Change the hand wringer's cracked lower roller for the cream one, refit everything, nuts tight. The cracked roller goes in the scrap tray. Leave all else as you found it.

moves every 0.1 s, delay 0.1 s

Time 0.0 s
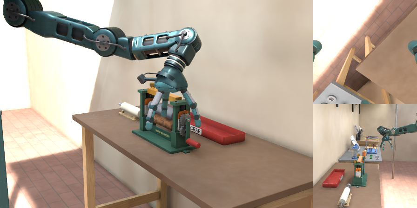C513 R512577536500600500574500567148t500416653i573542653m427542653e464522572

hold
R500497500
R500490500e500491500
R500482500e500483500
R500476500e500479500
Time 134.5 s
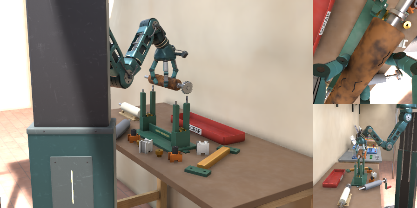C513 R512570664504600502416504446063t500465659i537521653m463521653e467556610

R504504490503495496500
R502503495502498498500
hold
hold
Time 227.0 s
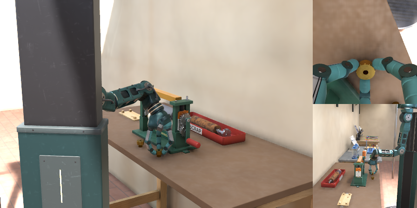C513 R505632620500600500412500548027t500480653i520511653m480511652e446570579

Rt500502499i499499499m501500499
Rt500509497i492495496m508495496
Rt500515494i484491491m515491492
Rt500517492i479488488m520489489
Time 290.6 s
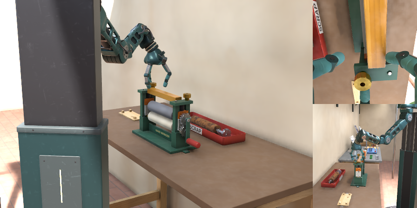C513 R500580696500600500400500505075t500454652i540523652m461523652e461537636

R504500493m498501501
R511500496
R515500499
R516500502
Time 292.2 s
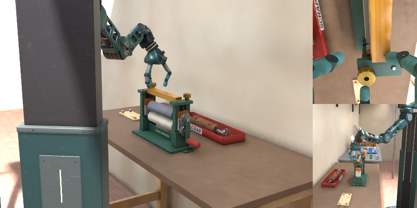C513 R499580699500600500400500505075t500454652i540523652m461523652e461535638

R509500489
R513501495
R514501500
R515500502
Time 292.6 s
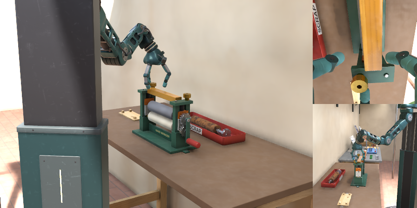C513 R500580694500600500400500505079t500454652i540523652m456525653e462539634

R517500501m507496499
R517500499m509495499
R514500495m510494499
R511500494m511494499
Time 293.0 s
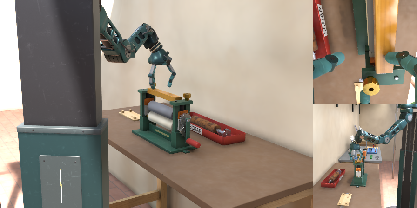C513 R506580695500600500400500505081t500454652i540523652m454527653e465536636

R506500504m511494499
R501499515
R490499518m499501500
R479501515m496503501
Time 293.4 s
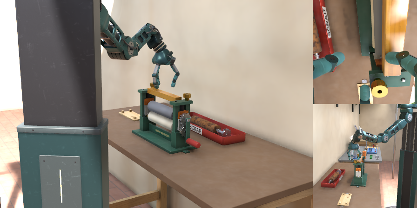C513 R509580696500600500400500505072t500454652i540523652m465520652e467532638

R473501504m495503501
R474500492
R485499484
R498499483
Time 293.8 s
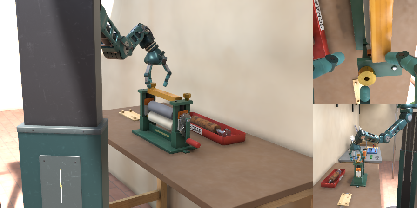C513 R499580699500600500400500505075t500454652i540523652m461523653e461535638

R508500488
R513501495
R514501501
R516500503
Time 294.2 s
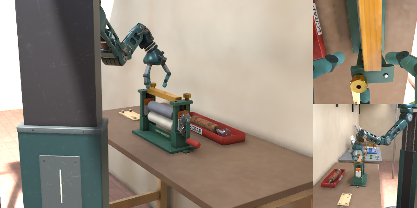C513 R500580694500600500400500505079t500454652i540523652m456525653e462539634

R517500501m507496499
R517500498m509495499
R514500495m510494499
R511500495m511494499
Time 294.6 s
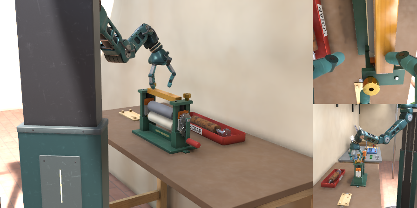C513 R506580695500600500400500505080t500454652i540523652m454527653e465536636

R506499504m510494499
R501499515m505497499
R490500518m498501500
R480501515m496502501
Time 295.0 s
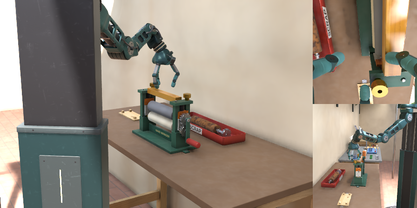C513 R509580696500600500400500505072t500454652i540523652m464521652e467532638

R485500509
hold
Rm499501500
hold
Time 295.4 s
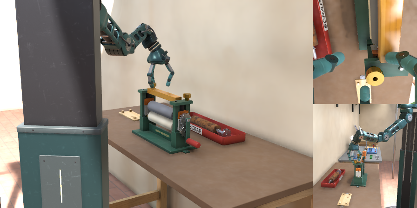C513 R504580701500600499400500505075t500454652i540523652m461523653e464530640

hold
hold
R488500495
R479500488
